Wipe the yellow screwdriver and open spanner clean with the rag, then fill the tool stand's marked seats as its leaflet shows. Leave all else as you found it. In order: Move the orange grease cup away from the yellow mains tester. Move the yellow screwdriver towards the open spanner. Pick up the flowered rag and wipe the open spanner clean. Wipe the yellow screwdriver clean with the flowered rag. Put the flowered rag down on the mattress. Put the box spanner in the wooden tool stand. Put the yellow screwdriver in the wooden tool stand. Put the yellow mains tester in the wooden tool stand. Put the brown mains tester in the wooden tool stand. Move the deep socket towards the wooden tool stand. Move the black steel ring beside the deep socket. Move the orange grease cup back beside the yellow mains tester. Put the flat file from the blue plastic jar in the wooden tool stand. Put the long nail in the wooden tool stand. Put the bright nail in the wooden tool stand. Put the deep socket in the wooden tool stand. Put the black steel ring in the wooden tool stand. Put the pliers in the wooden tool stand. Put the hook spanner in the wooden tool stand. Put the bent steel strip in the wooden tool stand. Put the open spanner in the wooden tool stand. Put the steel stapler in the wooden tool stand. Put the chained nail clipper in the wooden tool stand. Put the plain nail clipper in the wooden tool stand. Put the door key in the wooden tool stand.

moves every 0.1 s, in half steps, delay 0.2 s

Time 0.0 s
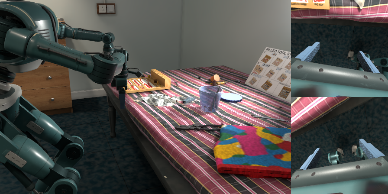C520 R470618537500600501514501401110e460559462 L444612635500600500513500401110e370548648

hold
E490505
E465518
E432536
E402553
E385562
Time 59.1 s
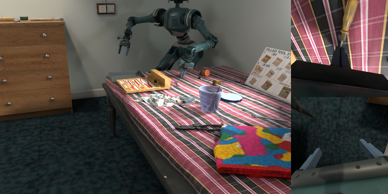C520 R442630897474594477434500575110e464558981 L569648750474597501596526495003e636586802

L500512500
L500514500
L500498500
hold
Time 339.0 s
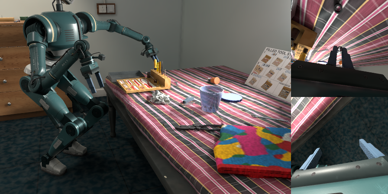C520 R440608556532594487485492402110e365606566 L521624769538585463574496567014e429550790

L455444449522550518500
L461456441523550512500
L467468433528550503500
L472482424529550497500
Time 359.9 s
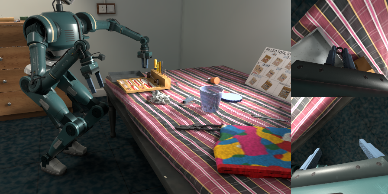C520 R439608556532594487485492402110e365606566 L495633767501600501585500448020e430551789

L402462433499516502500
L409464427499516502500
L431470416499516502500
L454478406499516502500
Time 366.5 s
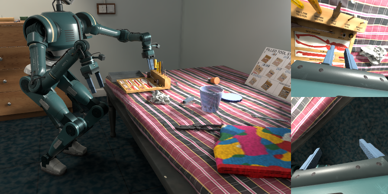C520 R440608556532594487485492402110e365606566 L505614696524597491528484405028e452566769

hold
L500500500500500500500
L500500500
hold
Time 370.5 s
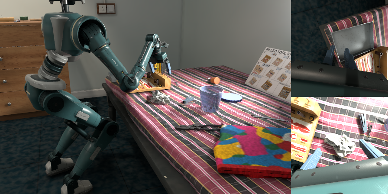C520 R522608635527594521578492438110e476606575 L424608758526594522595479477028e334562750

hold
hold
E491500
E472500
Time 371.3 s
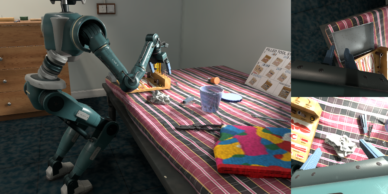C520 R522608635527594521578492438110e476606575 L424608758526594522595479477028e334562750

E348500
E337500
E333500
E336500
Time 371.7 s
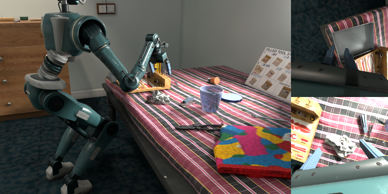C520 R522608635527594521578492438110e476606575 L424608758526594522595479477028e334562750

E346500
E361500
E383500
E409499
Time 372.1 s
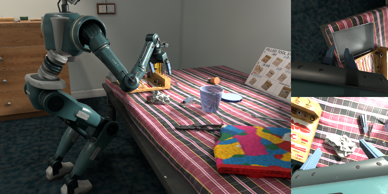C520 R522608635527594521578492438110e476606575 L424608758526594522595479477028e334562750

E440499
hold
hold
hold
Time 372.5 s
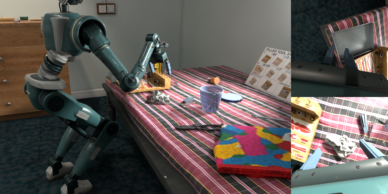C520 R522608635527594521578492438110e476606575 L424608758526594522595479477028e334562750

hold
hold
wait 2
R513504449499512504496e506478443
R523508399497524509492e508452386
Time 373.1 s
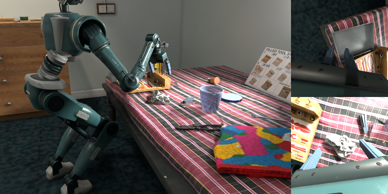C520 R522608635527594521578492438110e476606575 L424608758526594522595479477028e334562750

R527508379497528511500e504432366
R526506382497528511496e495420371
R526506382497526511500e486410382
R527506384497526511496e477422406
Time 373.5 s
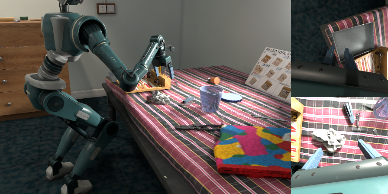C520 R526610614524596515567495426098e477597556 L424608758526594522595479477028e334562750

R527506386497528511500e470460442
R527506384496528512496
R524508382496528512500e473484469
R524510382496528512496e478480472
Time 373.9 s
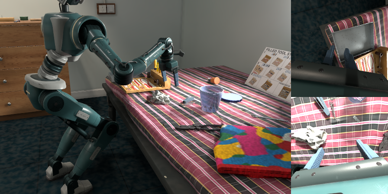C520 R533611586517598509548500412090e471582534 L424608758526594522595479477028e334562750

R526508382496526512500e485486482
R526508382496526512496
R525508384496528512500
R525508384495528510496
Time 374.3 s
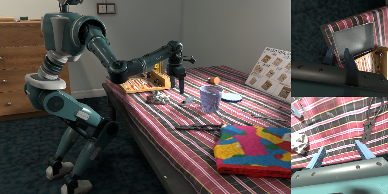C520 R539612560509600505529502404082e467578529 L424608758526594522595479477028e334562750

R524510382493528511500
R521510392496526512500
R511506433496516508500
hold
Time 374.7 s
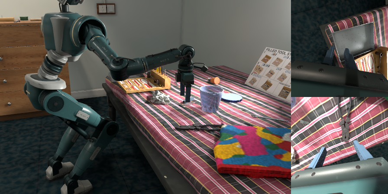C520 R544614538502600501511501401078e469575529 L424608758526594522595479477028e334562750

hold
R500502500
R502508499500500500491
R511536501
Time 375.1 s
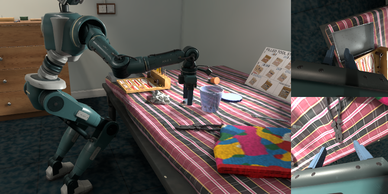C520 R545614533500600500507500400078e471573529 L424608758526594522595479477028e334562750

R518568503500500500486
R521582506
R521582506500500500492
R520580504
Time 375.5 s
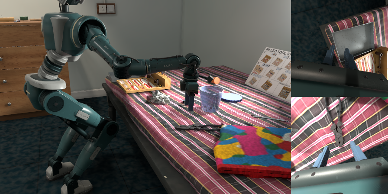C520 R548627533500600500506500400060e473575531 L424608758526594522595479477028e334562750

R518576504
R511556503499502498500
R505536503
R502528499
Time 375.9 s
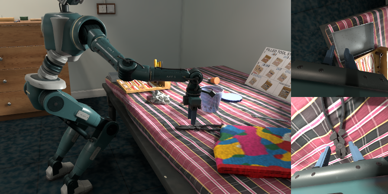C520 R552642534499600500506500400052e477579538 L424608758526594522595479477028e334562750

R500526500
R498516501
R500504500
hold
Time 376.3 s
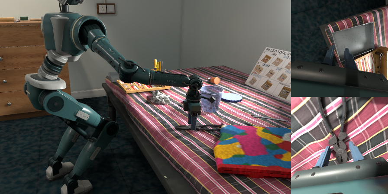C520 R552647534500600500505500400052e478581539 L424608758526594522595479477028e334562750

hold
R500500500
R500504500
R500510500
R500512500
R500512500
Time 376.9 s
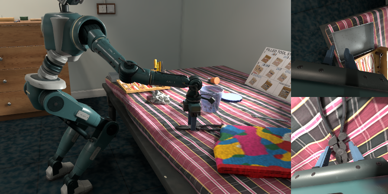C520 R552648534500600500505500400052e478581540 L424608758526594522595479477028e334562750

R500512500
R500500500
hold
hold
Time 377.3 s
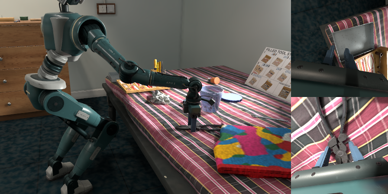C520 R552649534500600500505500400052e478582540 L424608758526594522595479477028e334562750

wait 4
R500500500500500500460
R500500500500500500460
R500500500500500500460
R499500498500500500460
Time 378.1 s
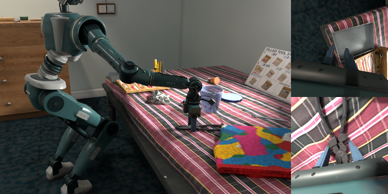C520 R552649534500600500505500400043e478582540 L424608758526594522595479477028e334562750

R500500500500500500490
R500500500500500500490
R500500500500500500490
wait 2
E508500
E532500
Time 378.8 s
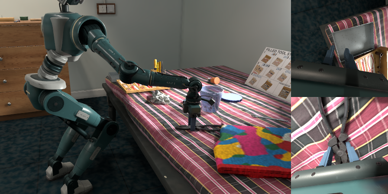C520 R552649534500600500505500400038e478582540 L424608758526594522595479477028e334562750

E565500
E595500
E610500
E605500
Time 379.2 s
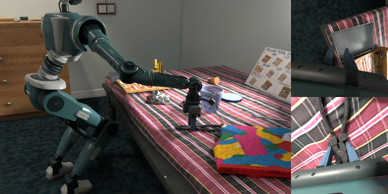C520 R552649534500600500505500400038e478582540 L424608758526594522595479477028e334562750

E580500
E547500
hold
hold
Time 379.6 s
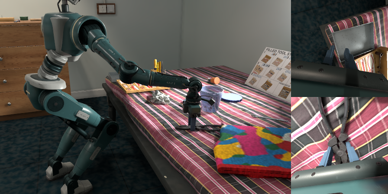C520 R552649534500600500505500400038e478582540 L424608758526594522595479477028e334562750

hold
hold
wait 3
Re498516512
Re500528521
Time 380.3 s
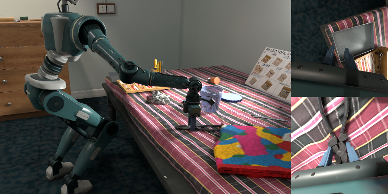C520 R552649534500600500505500400038e478582540 L424608758526594522595479477028e334562750

Re501528523
Re502528526
Re503526528
hold
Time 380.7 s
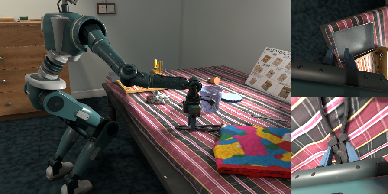C520 R552649534500600500505500400038e478588545 L424608758526594522595479477028e334562750

hold
hold
R502466501500498500500
R504430501
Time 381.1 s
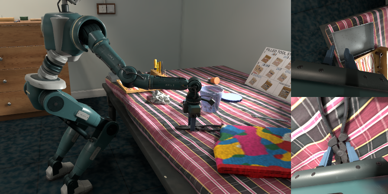C520 R552649534500600500505500400038e478590547 L424608758526594522595479477028e334562750

R504406501
R502398501
R500396500
R500396500
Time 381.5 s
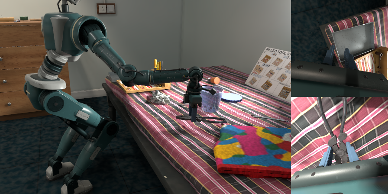C520 R552632534500600500506500400038e478586543 L424608758526594522595479477028e334562750

R502398501
R502400501e512452481
R498406506e505444472
R495416515501498498500e502444469
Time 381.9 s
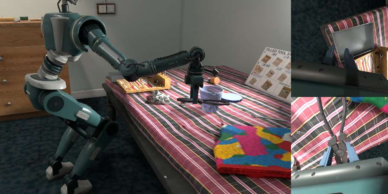C520 R552610534500600500506500400038e481577540 L424608758526594522595479477028e334562750

R492432531501492498500e498454474
R487448546500484500500e494464479
R482466563500476500500e492470480
R477482579502472501500e490468480
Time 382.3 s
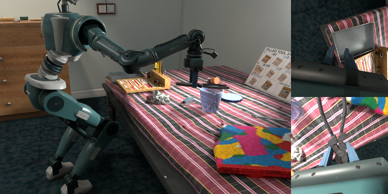C520 R551596539500600500510500401038e480569535 L424608758526594522595479477028e334562750

R474492588502470501500e491466482
R472498594503468499500e496462486
R470500598503468499500e501462492
R472498598502468501500
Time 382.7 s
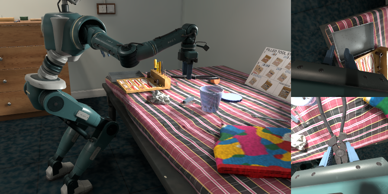C520 R544592559500600499535499406038e478559530 L424608758526594522595479477028e334562750

R473496596502468501500
R474496594503470499500
R474498594503470499500
R474498594503470499500
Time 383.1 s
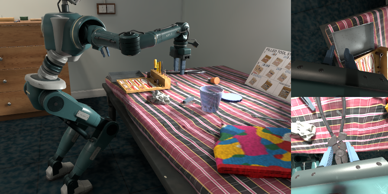C520 R538592580500600499556500417038e481543531 L424608758526594522595479477028e334562750

R473498596503470499500
R473496596503468499500
R472496598503468499500
R474498593503470499500
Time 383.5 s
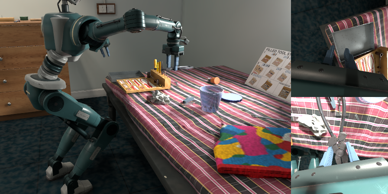C520 R531593601499600499574500433037e487523543 L424608758526594522595479477028e334562750

R485498558503482499500
R498496520
hold
R504496501503500499500
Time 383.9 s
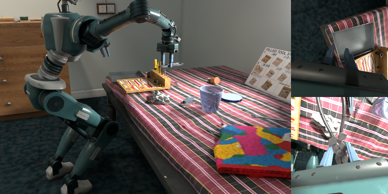C520 R527593613499600499582500443037e491517552 L424608758526594522595479477028e334562750

hold
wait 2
R503496499
hold
hold
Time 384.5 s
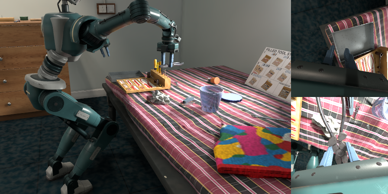C520 R528592614500600500582500443037e491517551 L424608758526594522595479477028e334562750

hold
R488498542501486498500
R475498582501474498500
R470498598500470500500
